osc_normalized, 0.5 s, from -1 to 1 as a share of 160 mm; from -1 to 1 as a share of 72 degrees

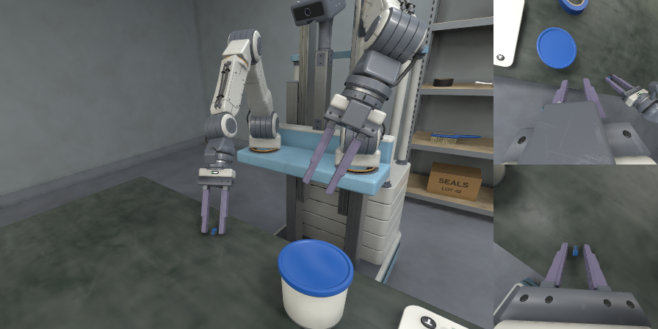R 768 32 15, 46 26 -85, 50 -87 0, 30. L 715 262 174, 40 -25 -88, 29 -88 38, 30. Camera 1086 432 363, -69 -62 -36, -65 76 -5

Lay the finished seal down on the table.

[-0.181, -0.172, 0.470, -0.042, 0.028, -0.011, 0.24, 0.000, 0.000, 0.000, 0.000, 0.000, 0.000, 0.26]
